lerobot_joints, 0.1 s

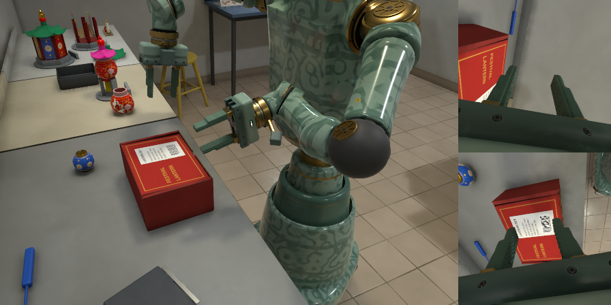R joints 110 28 -100 107 116 -89 14, 482 -69 227, 18 11 -98, -98 -2 -18, 50. L joints 75 43 -108 142 23 -129 57, 453 155 207, 98 1 -22, 22 3 98, 50. Torso joints 309. Base. Camera 663 776 599, -33 -76 -55, -92 40 0
{"right_j1.pos": 110.5, "right_j2.pos": 28.4, "right_j3.pos": -100.4, "right_j4.pos": 107.3, "right_j5.pos": 116.0, "right_j6.pos": -88.6, "right_j7.pos": 13.6, "right_grip.pos": 46, "left_j1.pos": 74.9, "left_j2.pos": 43.0, "left_j3.pos": -108.2, "left_j4.pos": 141.7, "left_j5.pos": 23.0, "left_j6.pos": -128.7, "left_j7.pos": 57.0, "left_grip.pos": 45, "t1.pos": 309.1, "forward.pos": 0.0, "left.pos": 0.0, "turn_left.pos": 0.0}

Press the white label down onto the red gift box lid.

{"done": true}
